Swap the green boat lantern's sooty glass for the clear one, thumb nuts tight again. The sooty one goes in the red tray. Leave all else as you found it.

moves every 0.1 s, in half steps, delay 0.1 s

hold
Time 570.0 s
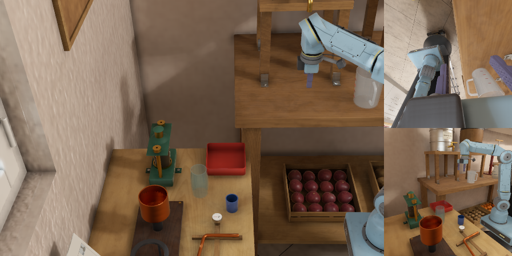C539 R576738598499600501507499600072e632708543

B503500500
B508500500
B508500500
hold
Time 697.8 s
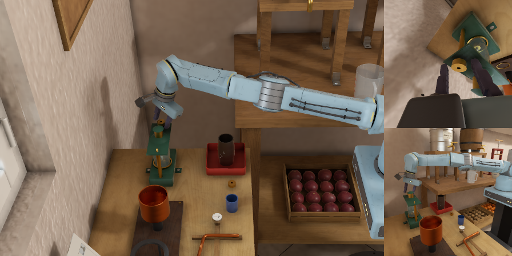C539 R448762593468595502578528444040e540718559

R496504482553404482500
R499504483545404479500
R503506488534406478500
R506506484524404480500
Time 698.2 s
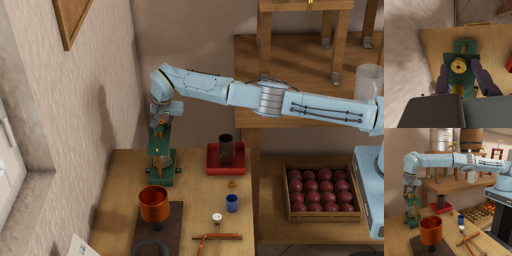C539 R448762589472595518595524520040e538718553

R509504485516408482500
R511502486510412484500
R512502492509414487500
R515502493508412490500
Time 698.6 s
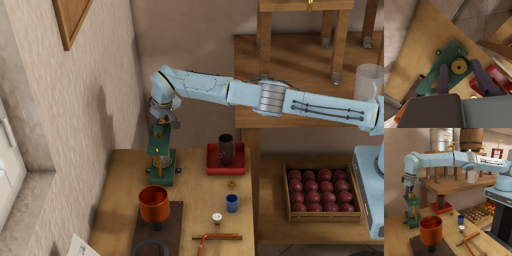C539 R449763586475596513561506579040e538715551

R515502495508412490500
R515502500509412491500
R515502500510410493500
R513500500513408494500
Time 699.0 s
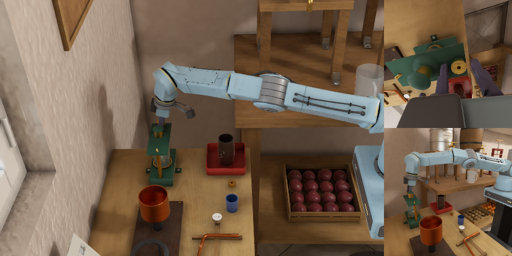C539 R452764585477597503499497600040e539712552

R514502507515406495500
R513504509518404496500
R514502511522400494500
R510500513528400494500
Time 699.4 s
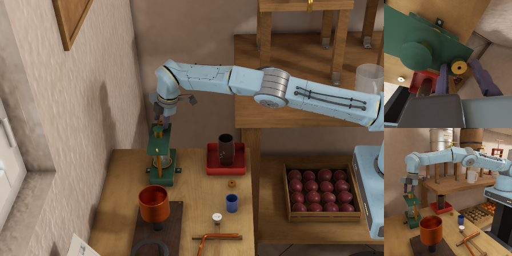C539 R455764586480598500435487575040e540709555

R508500518532396492500
R504500518531396490500
R500498520529398491500
R497498517523404492500
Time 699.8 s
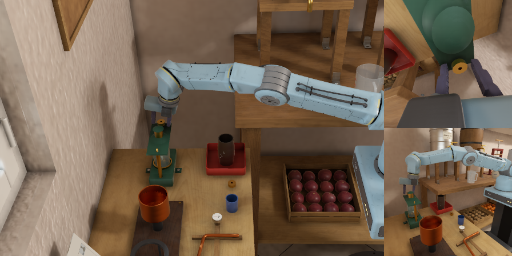C539 R457764590484598508401484504040e541708555

R493498510515422493500
R492500506509446496500
R495500502504474500500
hold
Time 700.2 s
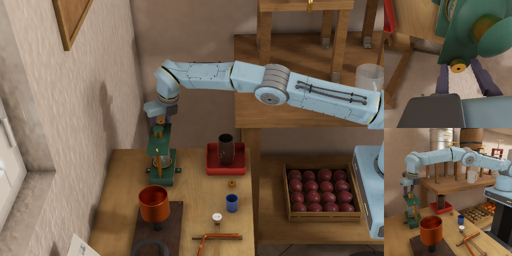C539 R456764593483598512416491447040e541709558

R500500500500500500500
hold
hold
R497500497500500500477
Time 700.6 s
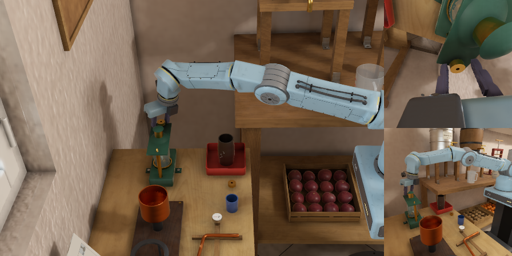C539 R456764593482598512417492444040e541709558

R495500494500504500500
R498500495496520502500
R500500496492542502500
R501500493486570504500
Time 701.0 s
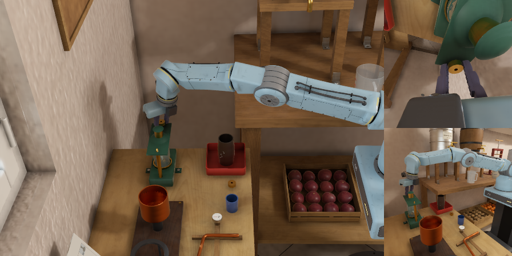C539 R455764592482598512414491450026e541710558

R501502488480592509500
R499502487474600510500
R497502488467602510500
R495500489468602512500
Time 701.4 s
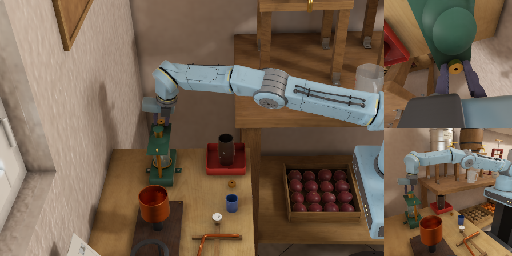C539 R456764590485599508402484511026e540713558

R493500490472602511500
R491500491477598506500
R492500493480598505500
R491500495485596505500
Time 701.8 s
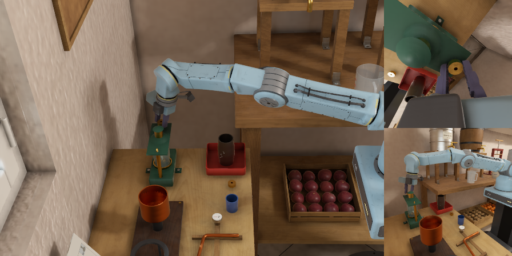C539 R454764587480598500438488578026e541712559

R489500496487596506500
R490500498487594506500e496504477
R491498500488594508500e495504474
R492498502491592509490
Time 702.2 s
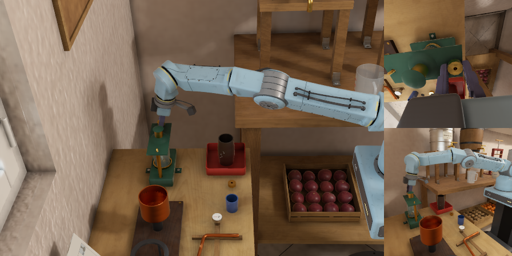C539 R452763587477597504505497600025e540712555

R491498504490590511500
R492498506490590516500
R494498505488590517500
R494498507481592520500
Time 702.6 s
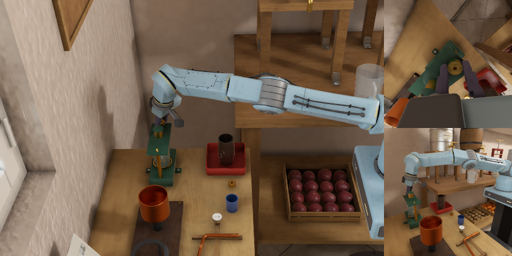C539 R450763588475596516567505574025e539713550

R495498509474596525500
R498498510465598525500
R501500511452598524500
R501502511445598523500
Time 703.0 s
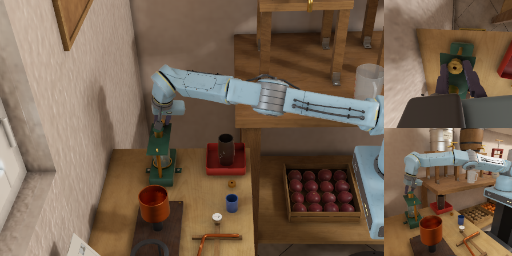C539 R449762590473595518596525511027e538714550

R502502510442600518500
R506504508448600511500
R508506507455598503500
R509504505465596496500
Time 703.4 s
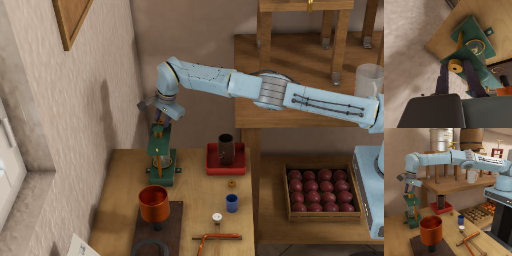C539 R450762592467594501570525434027e540713555

R509506505475592494500
R508504503484578494500
R505504502491556495500
R503504501495532498515
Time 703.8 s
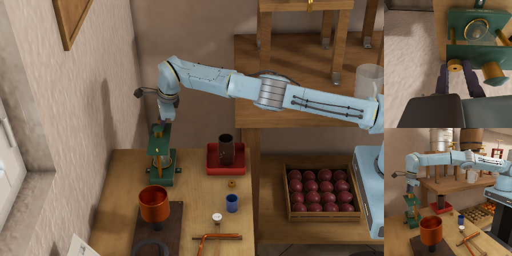C539 R452763593471596502513506401025e539714555

R501502502497514499500
R500502504500496500500
R495500509505474502500
R491498509511450504500
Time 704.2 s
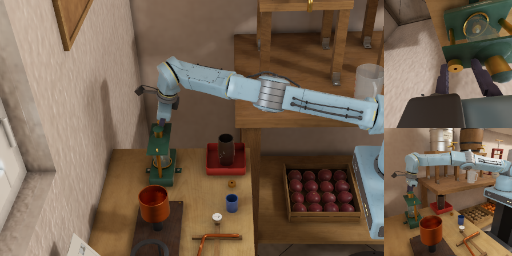C539 R452763593472596504501504400040e539715555

R487498501516426506500
R487496495521408508500
R486492489530402504500
R490492487539400500500
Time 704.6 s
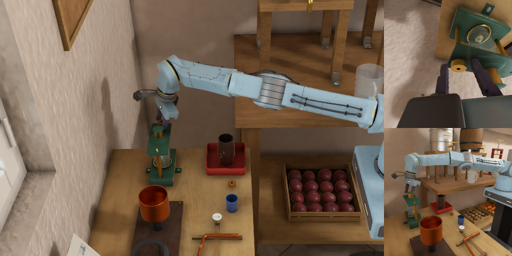C539 R450763594468595500549516414040e540716560

R492496486549404493500
R494496483556404488500
R497502484553404482500e489508461
R499504483547404478500e493508470
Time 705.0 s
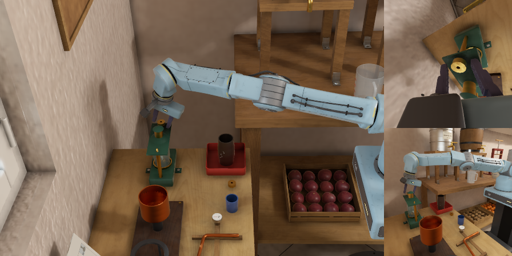C539 R448762591469595510592532479040e539716556

R501508484537404479500e497494479
R506506484524406480500e502480495
R509506487516408482500
R509502487512408483500
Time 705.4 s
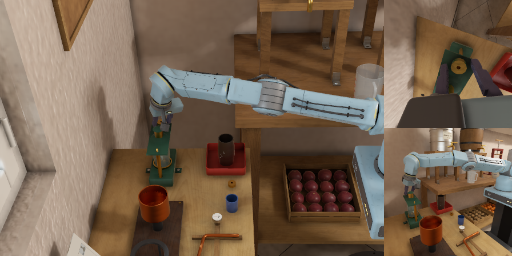C539 R448763588473595517584514553040e539715552

R513502490510410484500
R515502493509410487500
R515502495508410490500
R515502495509408491500
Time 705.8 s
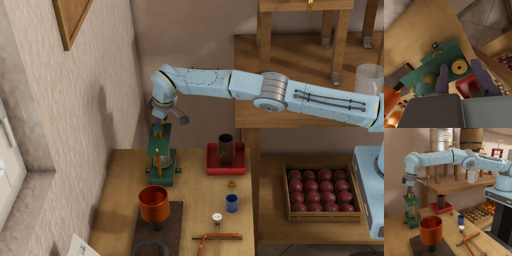C539 R451764586476597508532500595040e540712554

R515502500510408493500
R515502504511408495500
R516502506514406496500
R513502509518404496500
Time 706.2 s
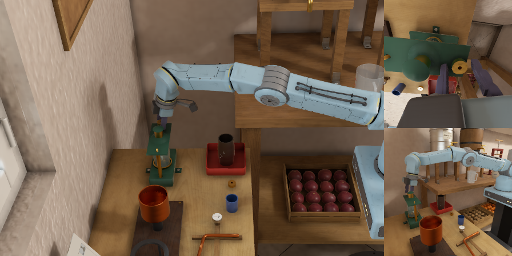C539 R454764585479598500464492593040e541709557

R510500513523402496500
R508502514528398494500
R507502516532396492500
R504500518531398490500
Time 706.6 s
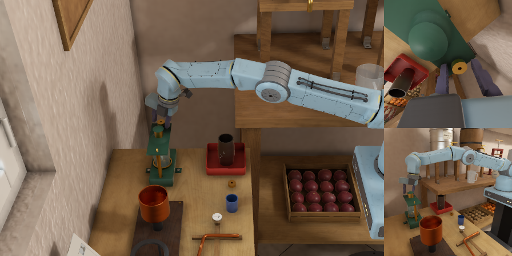C539 R457764588482598503411483541040e542707558

R500498520529396491500
R497498517523404492500
R493498510515426493500
R494500505509450496500
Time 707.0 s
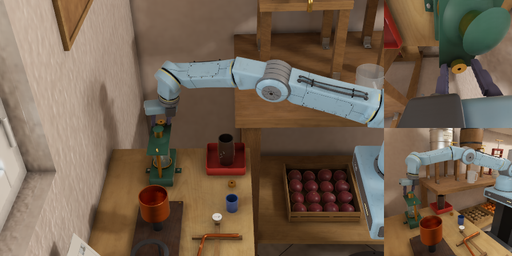C539 R457764592483598512407488465040e542707560

R496500502504476498500
hold
hold
R496500500500502500477
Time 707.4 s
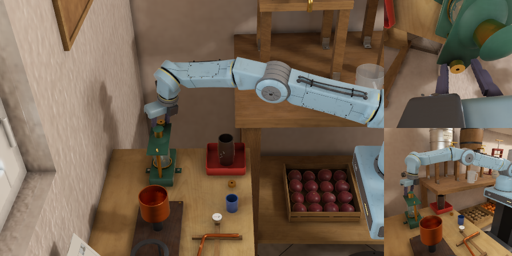C539 R456764592483598512418492444040e542709561

R494500496498504501500
R496502495496522502500
R499502494493544503500
R500502491485570507500
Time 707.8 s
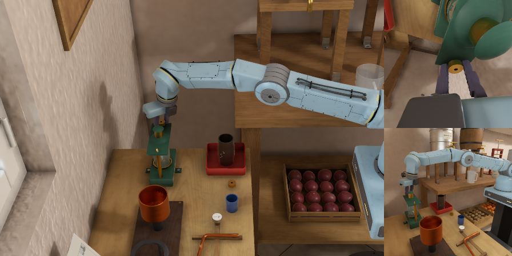C539 R455764592483598512414491450026e541711561

R501502488480590509500
R499502487474600510500
R496502486468602512500
R494502487468602512500
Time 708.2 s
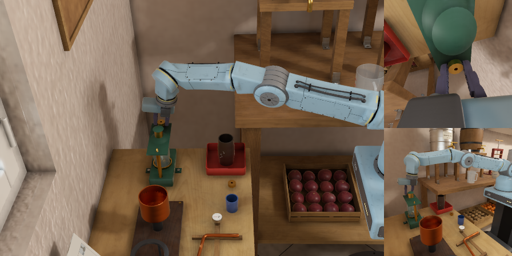C539 R456764590485598508402484512026e541713560

R493500490471602509500
R491500491475600507500
R490500493480596505500
R490500493484596503500
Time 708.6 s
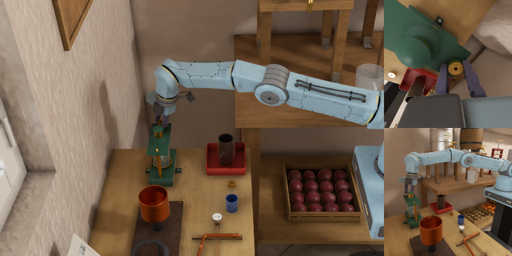C539 R454764588480598499439488578026e541711561

R489500496486596504500
R490500498490594507500e493496475
R489500501491592509500e494496472
R490500502491592509490
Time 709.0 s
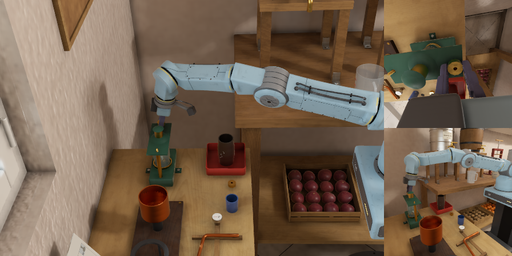C539 R452764587477597504506497600025e540711557

R490500502490590511500
R491498504490592516500
R492498506487592519500
R493498508481594520500
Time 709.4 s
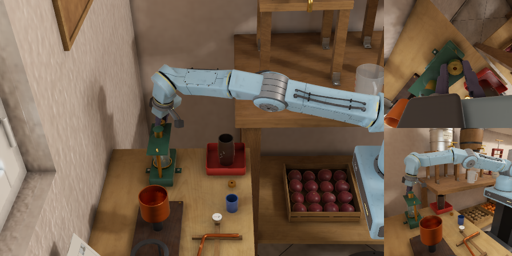C539 R450763588475596516568505573025e539712552

R495498509473596523500
R496498511463598526500
R499498512453600526500
R501500511445598523500
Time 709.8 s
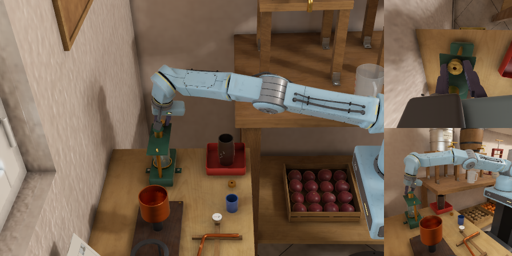C539 R449763590473595517596526508027e539713553

R504502509442600518500
R506504508447598509500
R508504507457600502500
R509504505467596495500
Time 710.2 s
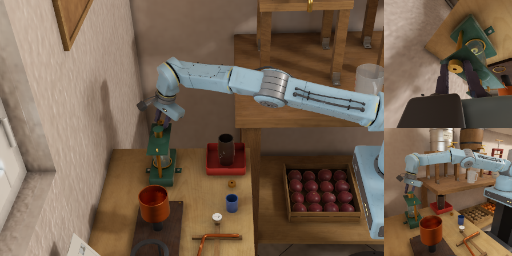C539 R450763592467594501569524432027e540712558

R509502505475592494500
R508502503484578494500
R505502502491554495500
R503502501497530497515
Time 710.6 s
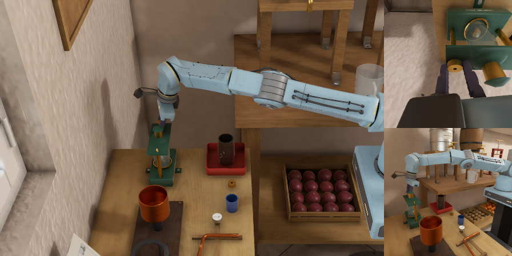C539 R452763593471596502512506401025e540713557

R501502502497512499500
R500500504501494502500
R495500509503472503500
R490496507509448505500
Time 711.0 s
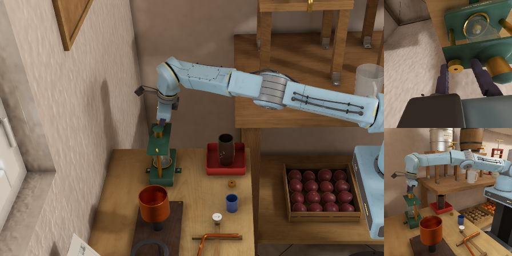C539 R452764594473596504501504400040e540714557

R488498503516424506500
R486494493523408507500
R486492489533402505500
R491492489541400499500
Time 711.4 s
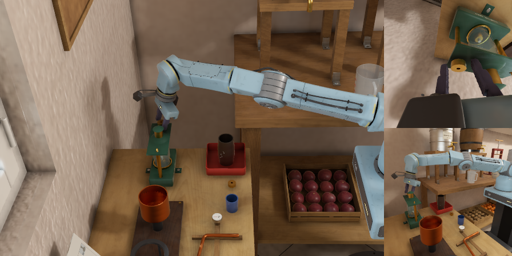C539 R450763594468595499550516415040e541716562

R493494484549402493500
R495500485555404486500
R496502482553406480500
R499506483545406479500
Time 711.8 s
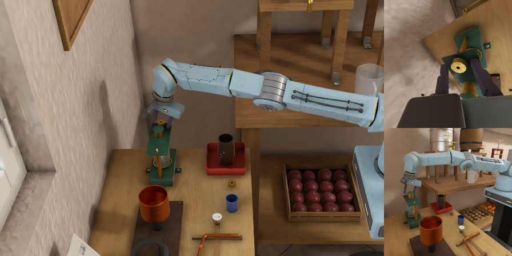C539 R448762591470595511593532480040e540716558

R502508486533406481500
R506506484524406480500
R508506488516410482500
R510506489510410484500
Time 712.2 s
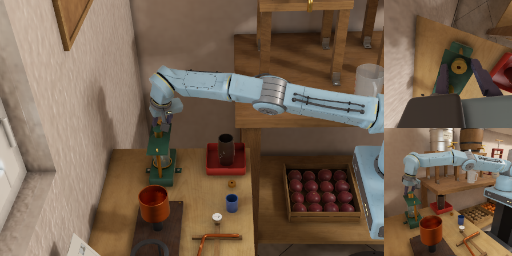C539 R448763588474595517584514553040e539715554

R513502490509408487500
R515500493510410489500
R515502493508410490500
R514502498509406491500
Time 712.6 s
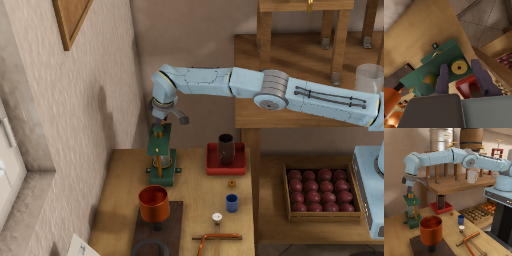C539 R451764586476597508532500595040e540711555

R516502501510404493500
R517502503513404494500
R513502505515406495500
R512502508518404496500
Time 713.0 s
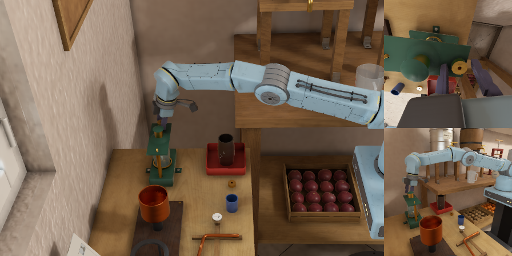C539 R454764586479598500462492592040e541709558

R512502512524400495500
R511502515528398494500
R506500517532398492500
R503500521531396490500
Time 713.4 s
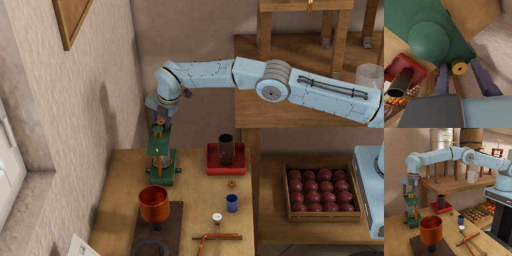C539 R457765588483598503410483540040e542707560

R499498518526396490500
R496498515523404492500
R493498510515428495500
R494498505507454497500
